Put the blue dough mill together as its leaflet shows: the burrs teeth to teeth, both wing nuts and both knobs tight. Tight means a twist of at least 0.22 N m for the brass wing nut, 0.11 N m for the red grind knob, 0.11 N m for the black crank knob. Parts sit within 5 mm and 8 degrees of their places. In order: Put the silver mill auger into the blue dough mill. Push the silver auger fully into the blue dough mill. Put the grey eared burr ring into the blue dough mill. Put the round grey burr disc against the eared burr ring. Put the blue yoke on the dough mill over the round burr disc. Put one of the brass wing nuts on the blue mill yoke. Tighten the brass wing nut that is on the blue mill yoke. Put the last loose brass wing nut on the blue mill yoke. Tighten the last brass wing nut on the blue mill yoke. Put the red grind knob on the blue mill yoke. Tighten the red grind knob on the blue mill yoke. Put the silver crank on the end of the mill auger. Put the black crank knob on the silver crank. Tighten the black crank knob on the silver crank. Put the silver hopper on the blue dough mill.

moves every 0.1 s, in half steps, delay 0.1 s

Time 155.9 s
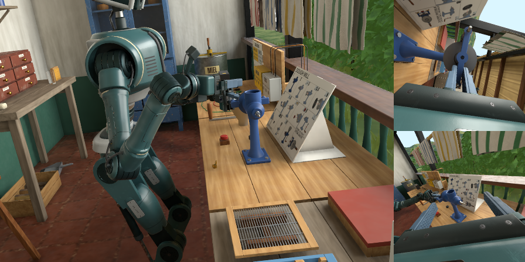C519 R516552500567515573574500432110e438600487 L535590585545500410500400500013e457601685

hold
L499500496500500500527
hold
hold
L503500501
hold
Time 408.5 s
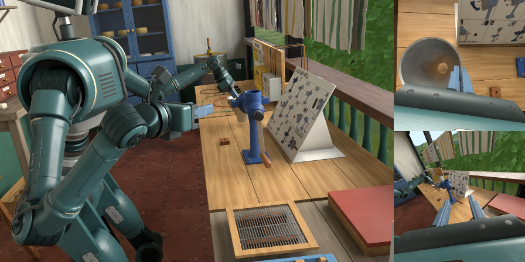C519 R499552439559515579580501440042e411593408 L542609646549587489476501403005e447581629

L499496498
L498484486504496501500
L495470472509492503500
L494452456514488504500
L495438445518486505500e514498491
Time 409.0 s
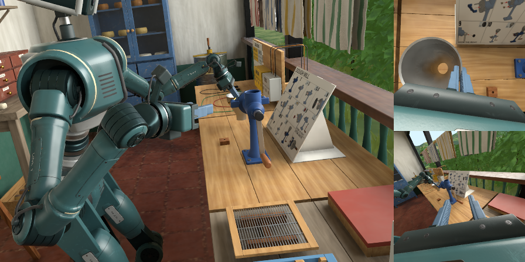C519 R499552439559515579580501440042e411593408 L542605642548588495480505402005e447581629

L494428437519484507500e526492490
L494424430519484507500e530472503
L494424428521482506500e534450514
L492422429521482508500e540436514
L492422429521482508500e549430507
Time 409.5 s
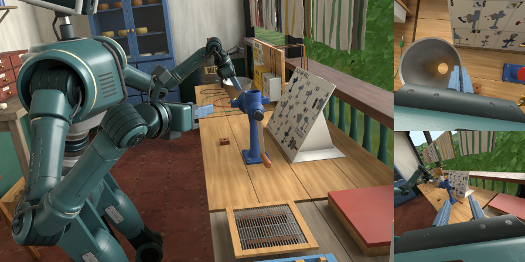C519 R499552439559515579580501440042e411593408 L540587625542589517494522403005e453576629

L492424429520484508500e557430494
L492430437517486507500e555436487
L494438443516488505500e550436484
L494442447516488505500e542412493
L495440445514488506500e537380497
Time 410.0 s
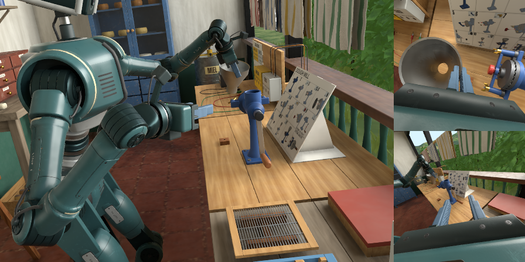C519 R499552439559515579580501440042e411593408 L538570609532587537505537407005e466559628

L493438446514486506500e534364489
Re502502499 L495440439511486503500e533376471
L500438427508484499500e531388454
L508442413501486496500e533404439
L517452404493486490500e528420436
